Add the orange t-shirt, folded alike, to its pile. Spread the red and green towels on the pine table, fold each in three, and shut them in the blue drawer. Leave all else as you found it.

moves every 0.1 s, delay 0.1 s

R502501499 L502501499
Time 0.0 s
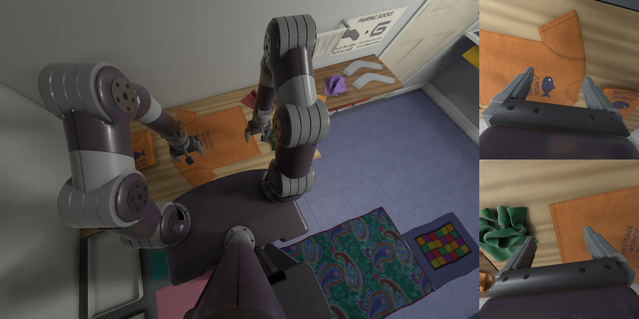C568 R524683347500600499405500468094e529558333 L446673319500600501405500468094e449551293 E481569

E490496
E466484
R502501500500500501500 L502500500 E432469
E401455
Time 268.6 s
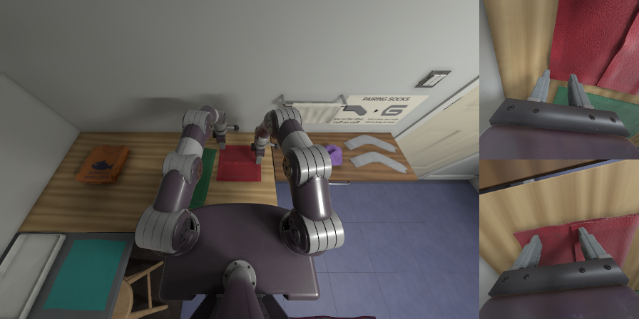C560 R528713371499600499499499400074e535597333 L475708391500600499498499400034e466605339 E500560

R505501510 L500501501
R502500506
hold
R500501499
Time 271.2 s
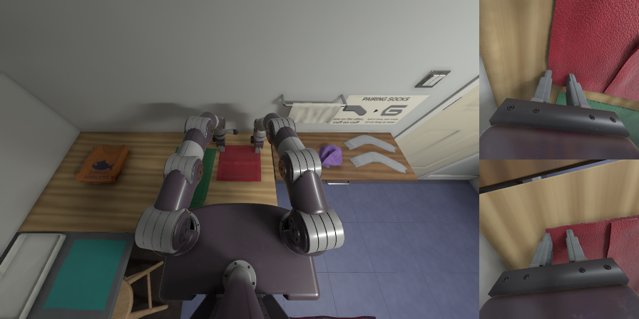C560 R528717386500600500499500400025e536611337 L474716391500600500498500400025e466613340 E500560

R500503496499500500494 L500504495500500500494
R500503495 L500504494
R500504495500500500493 L500504494499500501494
R500503495
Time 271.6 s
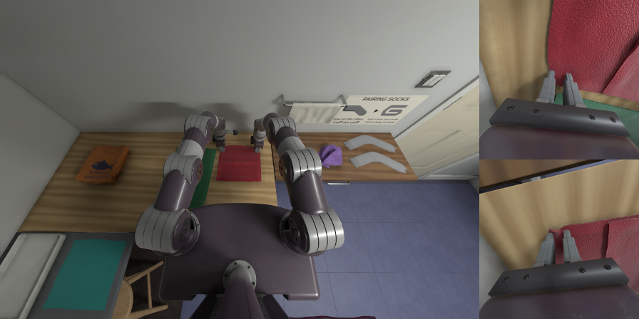C560 R528717385500600500499500400014e536611337 L474716390500600500498500400016e466611340 E500560

R500503495500500500495 L500504495500500500494
R500503494 L500504494
R500504494499500500495 L500504495499500500495
L500504495499500500495
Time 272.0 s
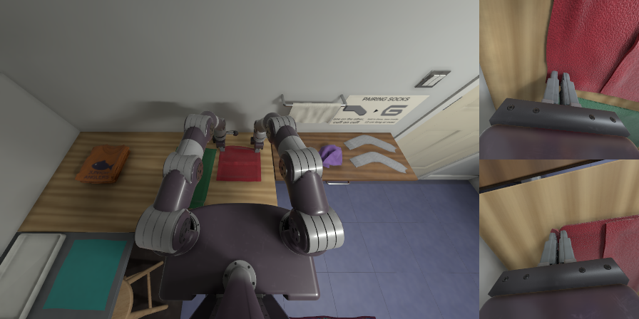C560 R528717384500600500499500400005e536609336 L474716388500600500499500400002e466610340 E500560

R501503496 L500504496
hold
hold
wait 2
L500499497499500500512
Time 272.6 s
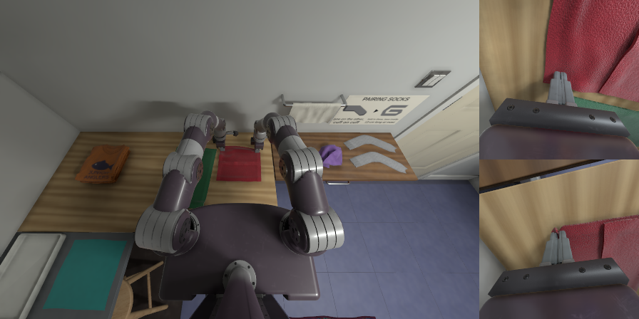C560 R528717384500600500499500400005e536609336 L474716388500600501499501400000e466610340 E500560

L500496498499500500529
L500496499
L500497499500500500516
L500499498
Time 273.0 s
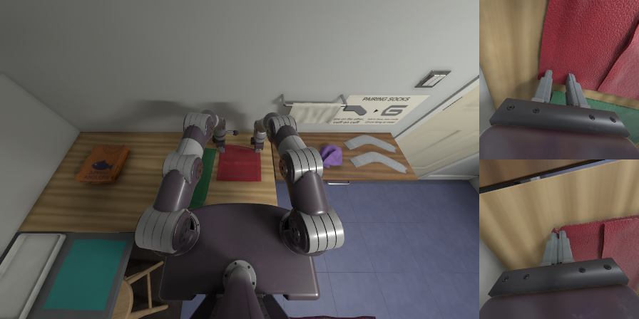C560 R528717384500600500499500400005e536609336 L474714388500600500499500400042e466608339 E500560

hold
L500501498
L500502498
L500503498
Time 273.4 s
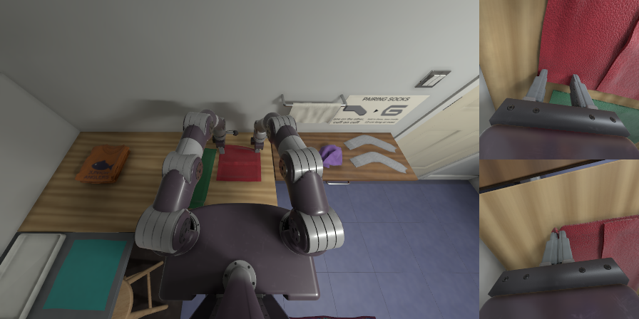C560 R528717384500600500499500400005e536609336 L474714387500600500499500400046e466608339 E500560

L500505499
L500506499
L500506499
hold
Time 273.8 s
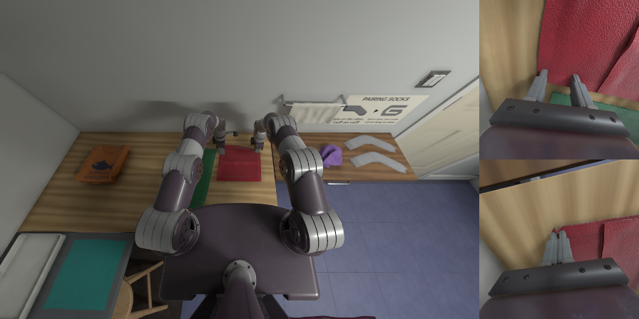C560 R528717384500600500499500400005e536609336 L474716387500600500499500400046e466609339 E500560

R500504498
hold
hold
L500504498500500500495
L500504497500500500490
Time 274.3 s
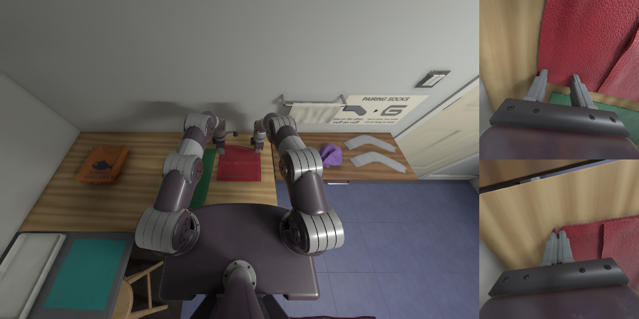C560 R528717384500600500499500400005e536609337 L474716388500600500499500400046e466609340 E500560

hold
L500505497500500500494
L500504496
L500504496499500500494
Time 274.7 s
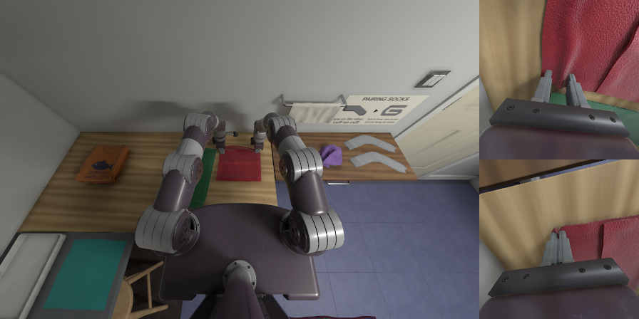C560 R528717384500600500499500400005e536609337 L474716387500600501499501400030e466609340 E500560

L500505496
L500505496499500500494
L500504495
L500504495500500500494
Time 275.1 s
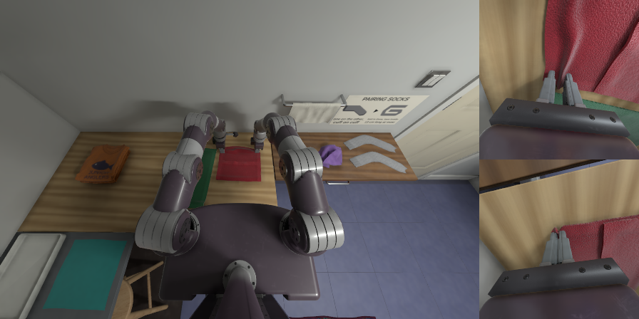C560 R528717384500600500499500400005e536609337 L474716387500600500499500400019e466608340 E500560

hold
L499505496499500500495
hold
L499504496499500500495
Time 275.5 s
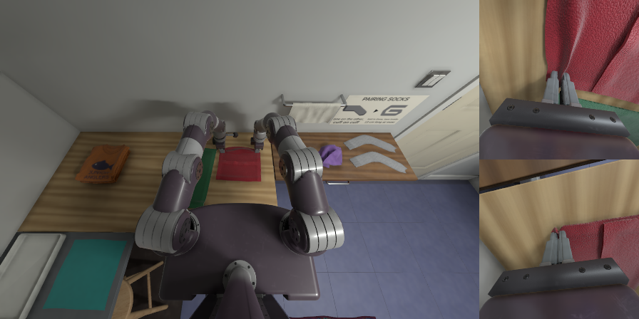C560 R528717384500600500499500400005e536609337 L474716386500600500499500400010e466608340 E500560

L500504495499500501495
hold
L500504497500500500500
hold
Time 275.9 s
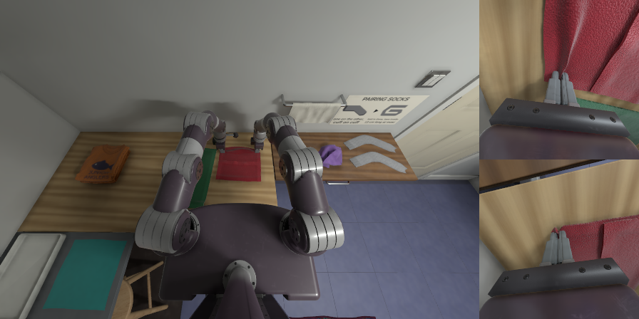C560 R528717384500600500499500400005e536609337 L474716385500600500499500400006e466607340 E500560

L499505497499500500490
hold
hold
R500493496 L499495495
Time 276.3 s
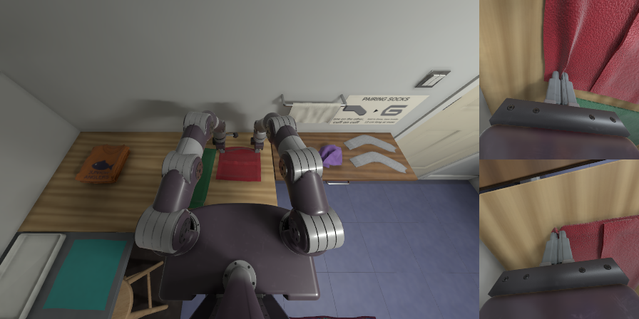C560 R528717384500600500499500400005e536609337 L474716385500600500499500400005e466607340 E500560

R500483493 L499486493
R499478491 L499482492
R499479488 L499482490
R500481486 L499484488
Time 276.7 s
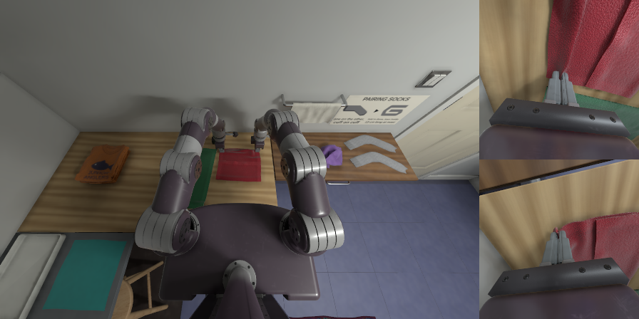C560 R528711381500600500499500400005e536602335 L474711383500600500499500400005e466601338 E500560

R500483484 L499486486
R499487480 L499489483
R499490477 L499491481
R499494476 L500495480
